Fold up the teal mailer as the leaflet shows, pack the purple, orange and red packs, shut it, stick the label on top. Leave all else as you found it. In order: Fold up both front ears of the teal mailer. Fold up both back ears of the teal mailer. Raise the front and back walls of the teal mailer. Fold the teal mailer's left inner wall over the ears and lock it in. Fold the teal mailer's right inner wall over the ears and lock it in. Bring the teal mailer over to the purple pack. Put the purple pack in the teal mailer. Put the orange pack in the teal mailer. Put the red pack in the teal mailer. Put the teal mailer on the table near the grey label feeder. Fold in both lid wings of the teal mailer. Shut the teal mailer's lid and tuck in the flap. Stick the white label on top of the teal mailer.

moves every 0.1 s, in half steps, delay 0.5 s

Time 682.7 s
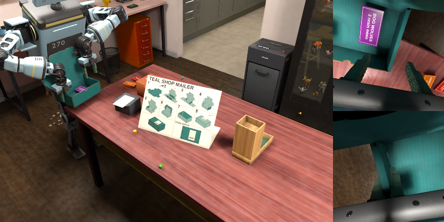C535 R333738627487599508557501582009e273653599 L375714664500600500555500584070e421637721

L607550536500492500500e521526556
L608552538500492500500e518532551
L603544534499492498500e513528544
L562530523e506516523
hold
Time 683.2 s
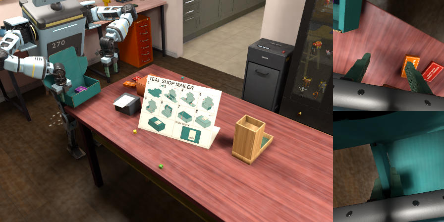C535 R333738627487599508557501582009e273653599 L406721676500600500550500586070e434641743

hold
L497500499502498499500
hold
L500500500500500500500
hold
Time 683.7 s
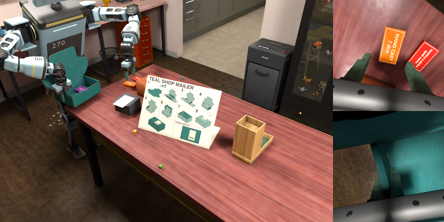C535 R333738627487599508557501582009e273653599 L432733685499600500545500590070e438648755

L497504499500500500497
L489526505500500500496
L479550512
L483556511500500500497
L492548506
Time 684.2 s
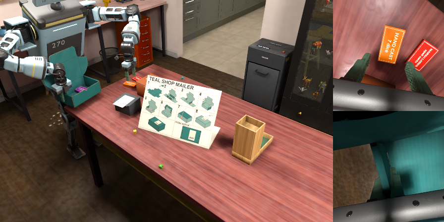C535 R333738627487599508557501582009e273653599 L432733685500600500544500590070e438647754

L497542502
L500538500
L500522500
hold
hold
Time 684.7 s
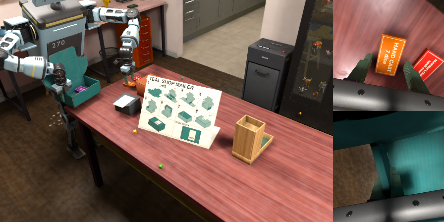C535 R333738627487599508557501582009e273653599 L429743687500600500544500590063e438652754

L500500500500500500497
L500500500500500500496
hold
L500500500500500500497
hold
L500500500500500500497
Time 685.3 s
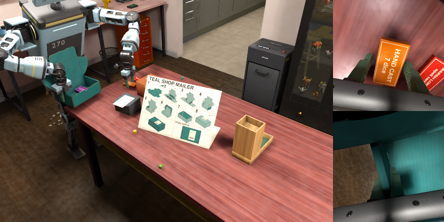C535 R333738627487599508557501582009e273653599 L429749687500600500544500590063e438657753

hold
L500500500500500500497
hold
L500500500500500500497
Le501492497
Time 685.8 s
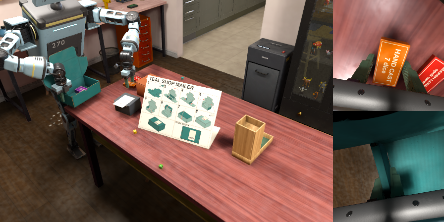C535 R333738627487599508557501582009e273653599 L429749687500600500544500590056e438657753

hold
hold
hold
hold
L499468498
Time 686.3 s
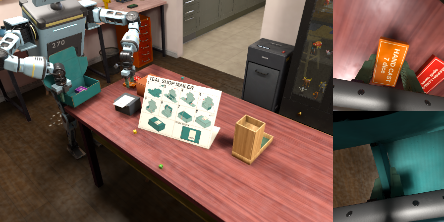C535 R333738627487599508557501582009e273653599 L429749687500600500544500590048e438657753

L493434497
L478410489
L458404485e498446497
L440406476500502500500e493444483
L427418470500504500500e488452467
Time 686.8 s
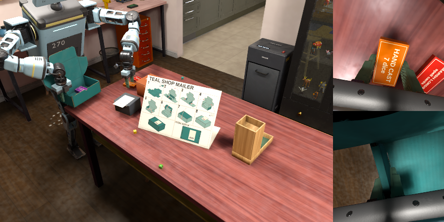C535 R333738627487599508557501582009e273653599 L429749687500600500544500590048e438656752

L412440466500508500500
L401458461500510500500
L394474458501512502500
L394478454501510502500e464486423
L394486451500508500500e458486420
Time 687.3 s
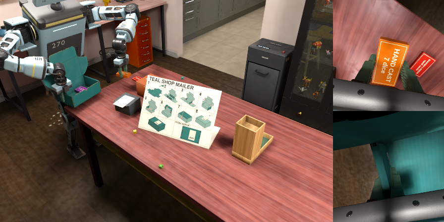C535 R333738627487599508557501582009e273653599 L418725683500600500545500589048e438643752

L395492448498508501500e450498416
L396502447e443504416
L397506442498502501500
L397508442500502500500
L406508448500504500500
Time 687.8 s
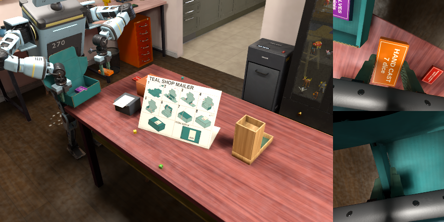C535 R333738627487599508557501582009e273653599 L391715671500600500553500585048e431637735

L440504468e456506460
Le484498487
L502498499
hold
L500506500
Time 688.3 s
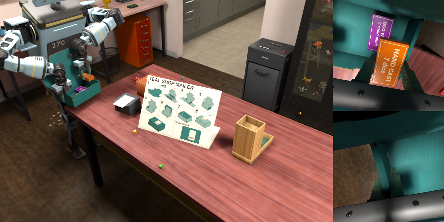C535 R333738627487599508557501582009e273653599 L363716657500600501556499583048e414639713

L493532504
L488560511
L485572510e489536488
L488568508
L492552506
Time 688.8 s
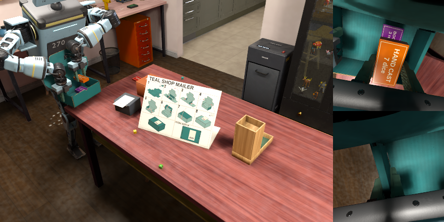C535 R333738627487599508557501582009e273653599 L358717654500600500557500582048e408640707

L497536502
L500518500
L500506500500500500514
hold
hold
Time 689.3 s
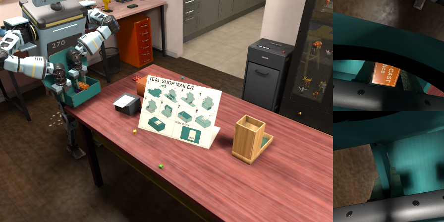C535 R333738627487599508557501582009e273653599 L355733656500600500557500582048e406648705

hold
hold
hold
L500446500
L506398501500500500503e515436514
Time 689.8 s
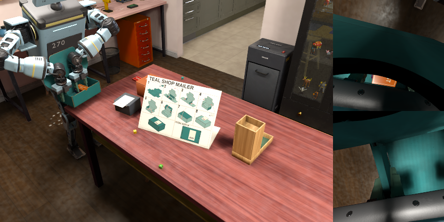C535 R333738627487599508557501582009e273653599 L355736656500600500557500582062e406651705

L531394513e531430532
L559422530501502502504e552450552
L588454544e566468569
R501498502502500499500 L606484553500502500504e572488581
L612498555500504500500e566492586
L610504556502504499500
L610510556502504499500
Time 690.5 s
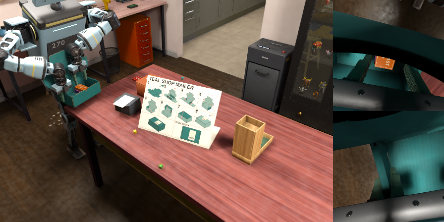C535 R333738627487599508557501582009e273653599 L357720657500600500557500582065e409641708

L610520558502506499500
L607528558500506500500e539512590
L607536558500506500503
L605538559502508499500
L604540557502508499500
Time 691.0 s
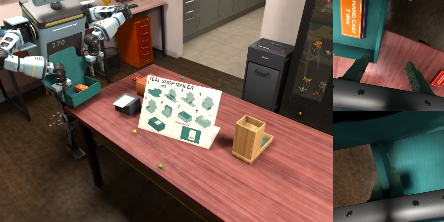C535 R334738627488599508557501582009e273652599 L385714670500600500559501581073e427636730

L603542556502508499500e513520566
L603542556499506498500e509518564
L601540557499506498500e506520559
L596538556502508499500e503522551
L559524533e501512526
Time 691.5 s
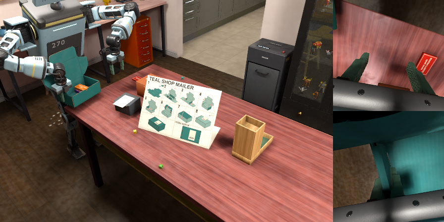C535 R333738627487599508557501582009e273653599 L414722686499600500564500577076e438641754

hold
L500498500
hold
L498504501500500500497
L491524508500500500496
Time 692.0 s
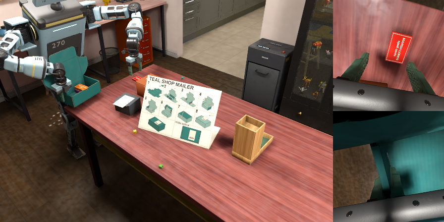C535 R333738627487599508557501582009e273653599 L441733701500600500569500572076e440647771

L486544515
L486552515500500500497
L490546507
L497540502
L498534501
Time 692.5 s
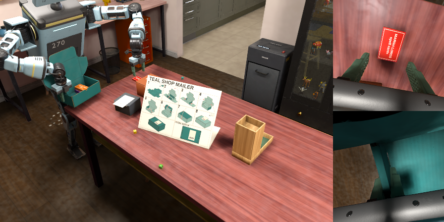C535 R333738627487599508557501582009e273653599 L444735703500600500570500572073e440648772

L500520500e500504493
hold
hold
L500500500500500500497
L500500500500500500496
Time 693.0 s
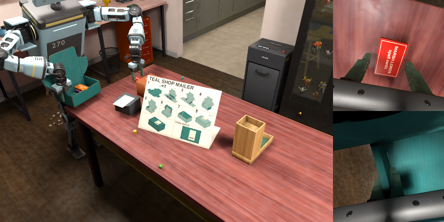C535 R333738627487599508557501582009e273653599 L441747705500600501570500572069e440654771

hold
L500500500500500500497
L500500500
L500500500500500500497
hold
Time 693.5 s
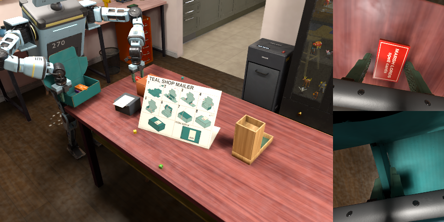C535 R333738627487599508557501582009e273653599 L441749705500600500570500572066e440654770

L500500500500500500497
hold
L500500500500500500497
hold
hold
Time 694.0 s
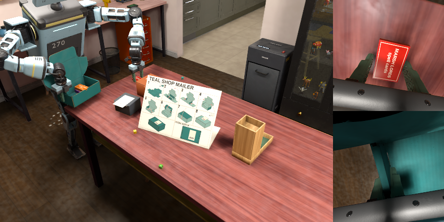C535 R333738627487599508557501582009e273653599 L441749705500600500570500572059e440654770

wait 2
L496466498
L490432492
L473410482
L451406470e499452491
L433410458500498500500e498452475
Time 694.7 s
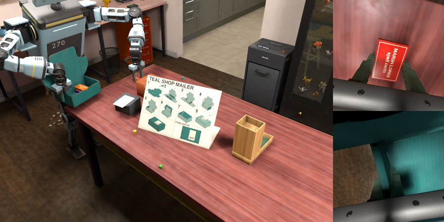C535 R333738627487599508557501582009e273653599 L441749705500600501570500572054e440654770

L421422452500496500500e496460462
L411444447500494500500e492470438
L404464440500490500500e488474421
L397476437498490501500e483482415
L397478437499490503500e477490409
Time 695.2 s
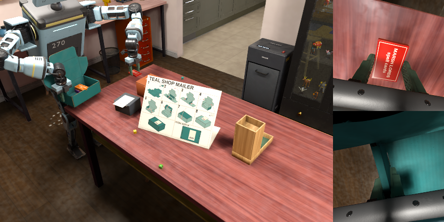C535 R333738627487599508557501582009e273653599 L435732702500600500570500572054e440646771

L397482437499490503500e469490405
L396488435500490500500e463494402
L396492433e455498402
L395500434498496501500e445500402
L397502434498494501500
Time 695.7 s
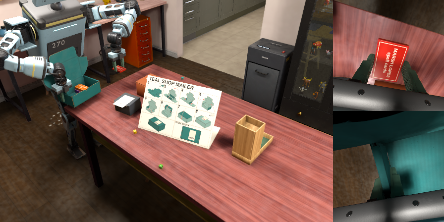C535 R333738627487599508557501582009e273653599 L410718687500600500565500576054e437638754

L397506434
L396508435
L405506439498498501500e429512427
L442504464e455504458
L483500490
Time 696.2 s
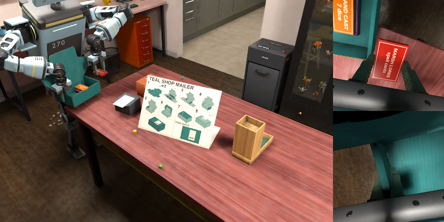C535 R333738627487599508557501582009e273653599 L382715669500600500559500581054e426636728

L502498499
hold
R500500500 L498508501
L488538508
L480570513
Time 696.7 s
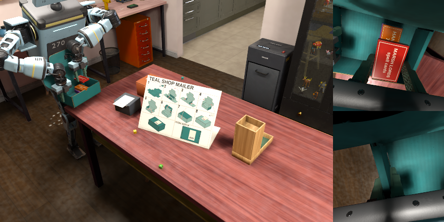C535 R333738627487599508557501582009e273653599 L358717654500600500557500582054e408640707

L485570510e489534488
L493550504
L498524501
L498506501500500500514
hold
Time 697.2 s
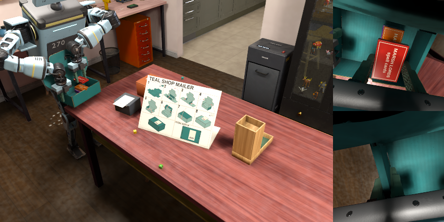C535 R333738627487599508557501582009e273653599 L357720655500600500557500582054e408642707

hold
hold
hold
hold
L502460499
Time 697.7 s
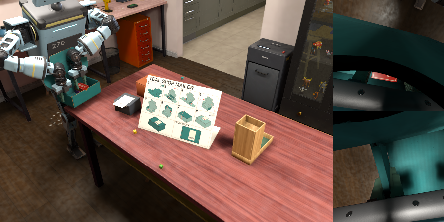C535 R333738626487599507557501582009e273653599 L355731656500600500557500582054e406648705

L507422503500498500497
L530416519498494501500
L555432538498488504500e555454557
L579452553496482505497e570460578
L595472561496480505500e576478594
L602482568497478507497e576488608
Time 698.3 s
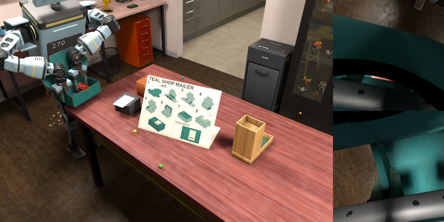C535 R333738627487599508557501582009e273653599 L355728656500600500557500582068e407646705

L602480568497476507500e567486616
L601478567497478507497
R501498504502504499500 L600476565497478507500
R494500526502528499500 L600476565499476506497
R489496548503552498500 L601470564499476506500e523496620
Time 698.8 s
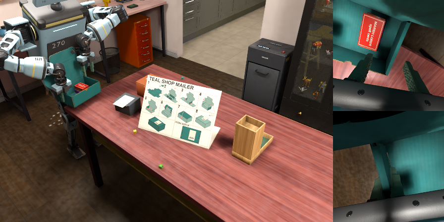C535 R333738627487599508557501582009e273653599 L371712667497600497546504589062e422635723

R490496560503564498500 L601468564497476507497e514498616
R496496561503564498500e496504501 L601470564498476508500e504504609
R502498564504562499500 L601472564498476508497e496508602
R509496564504560499500 L601468560498474508500
R515496565503560498500 L594466545498468511497
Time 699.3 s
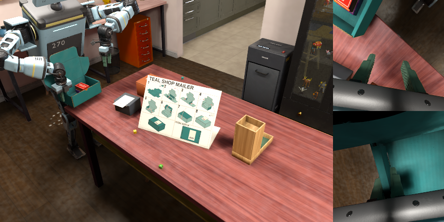C535 R333738629488599509564501577009e272653599 L399706685491599492525510596053e437634756

R523496562502558496500 L580464525499462513500
R528496559503556498500 L549470493501460516497
R531496556502554499500e550512510 L517478464500464517500
R536498553501554497500 L499486455499472513500
R540498552501554497500 L494488458500476510500
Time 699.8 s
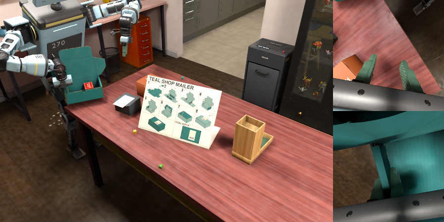C535 R332738645495599514596501527009e273656599 L426697701486598487501514599047e438636785

R544498550501552497500 L491490462501478509500e501486470
R548496545501550497500 L491490462501480509500
R550496538501550497500 L491490462500480510500
R554498536501550497500 L491492462500480510500
R557498534501550497500 L490490463500480510500
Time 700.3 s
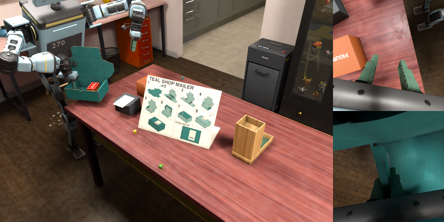C535 R340737661503599515597501474009e285660601 L437690699477595480467512594041e438636785

R556498529499550498500e557514531 L490490463500480510500
R559496523499548498500 L491490462498480508500
R561496519499548498500 L491490462498480508500
R564496517499548498500 L490490463500480510500
R564498512498548497500 L492492467501482509500e498492475
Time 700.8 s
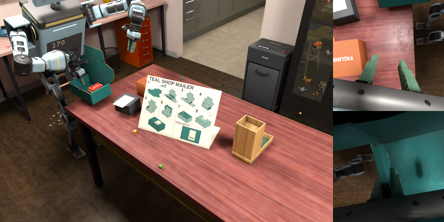C535 R353737673510599512573501432009e300667607 L435687688473593476448507585041e439634777

R563498508498548497500 L495496479501488504500e497490485
R563498503499550498500e545504537
R565496499497550499500
R566496494497550499500
R564498491499550498500
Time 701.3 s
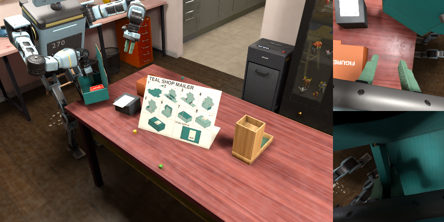C535 R370736680514599506533501406009e314672615 L432684678470591470432502574041e439633770

R562498485499550498500
R563496479499550498500
R561498476498550501500e534494540
R559496472498554501500e535490541
R551496472497550499500e531492539
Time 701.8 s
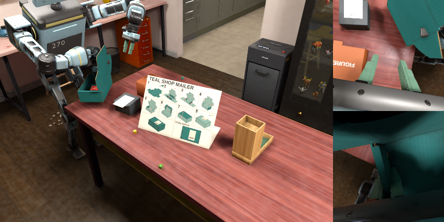C535 R387736681515599499486501401009e325674625 L432684675470590469428500570041e438632768

R531498481497530499500
R510498493
hold
hold
R499498498498500504500
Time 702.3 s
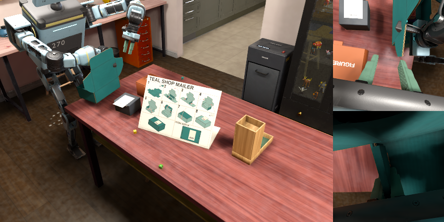C535 R404736675513599492440502420009e333674635 L432684675470590469429500570041e438632768

hold
hold
B500498502
B499495505
B499492507
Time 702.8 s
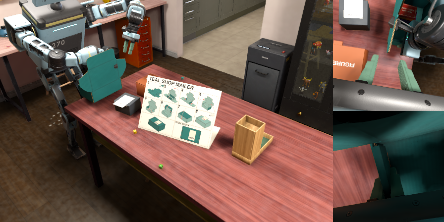C535 R408736673513599490430502428009e335674637 L432684675470590469429500570041e438632768

R497498499497502502500 B499490509
B498488511
R500498500499500503500 B498486513
B498483515
B497481517
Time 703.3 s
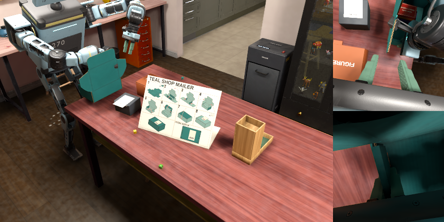C535 R408736673512599490431501428009e336674637 L432684676470590469428500569041e437632769

B497479519
B497477521
B497474523
B497472525
B497471527
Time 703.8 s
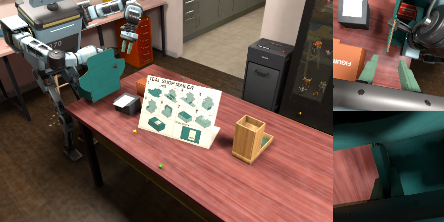C535 R405735673511599491433500425009e335674635 L429684677471590467425500566041e430632770

B496469528
B496468529
B496466531
B496465532
B496464533
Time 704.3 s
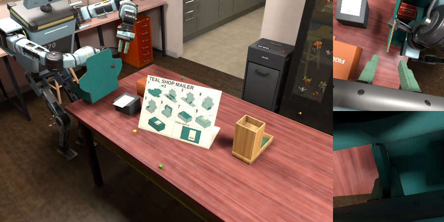C535 R400736673512599492440500420009e333674629 L423684679474590465420500560041e417632772

B496463533
B495462534
B495461535
B496461536
B496460536
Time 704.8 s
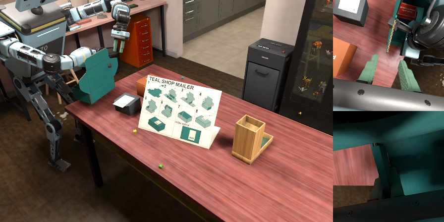C535 R393736673513599493449500414009e331674622 L415684682478590462413500550041e398632773

B496460536
B495460536
B495460536
B495460536
B496461536
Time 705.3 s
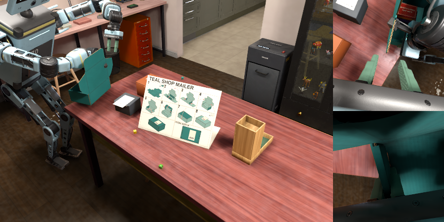C535 R385735672514599495461501408009e331674613 L406684683483590460408500538041e377632772

B496461535
B496462535
B496463534
B496464533
B496464532
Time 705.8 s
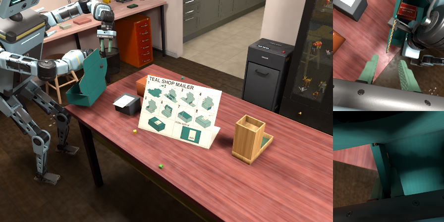C535 R376735669514599497474500403009e331674603 L396684683489590458403500525041e355632767

B496466531
B496468529
B496469528
B496471526
B497472525
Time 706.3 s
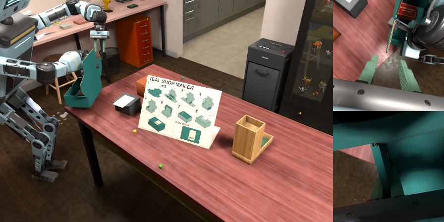C535 R369736666514599499487500401009e333674594 L386684682495590457401500512041e335632760

B497474523
R500500500 B497477522
B497479520
B497480518
B498483515
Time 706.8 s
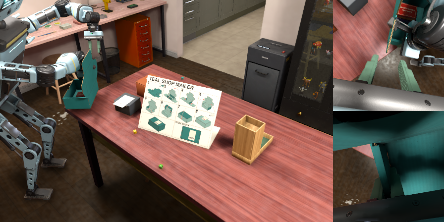C535 R363736662514599500498501400009e335674587 L379684680500590456400500501041e319632752

B498485513
B498487511
B499490509
B499493507
B499495505
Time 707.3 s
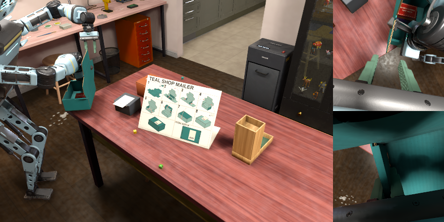C535 R359736659514599501506501400009e337674582 L373684679503590457400500493041e308632745

hold
hold
hold
R536506502
R570514501 L507504500
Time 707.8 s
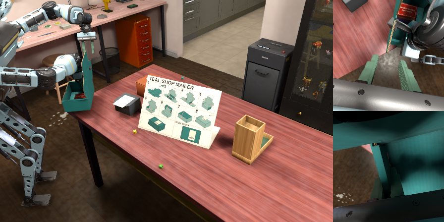C535 R358736657514599502510501401009e339674579 L371684677505590457401500489041e303632741

R585518500 L545526499
R583518502 L583550497
R569522502 L600564497e568536432
R548526499498498497500 L595560498
R523526499 L558536497
